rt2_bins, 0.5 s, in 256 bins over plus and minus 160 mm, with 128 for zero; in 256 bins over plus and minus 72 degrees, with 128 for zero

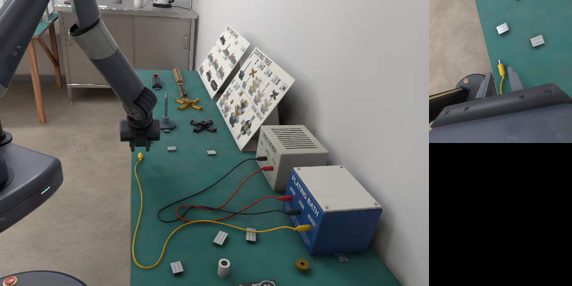R 249 393 53, -28 41 -87, 83 56 -1, 34. Base. Camera 767 -403 604, -29 83 -48, 92 37 9

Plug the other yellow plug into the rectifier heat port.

0 126 133 102 128 128 127 177 128 128 128
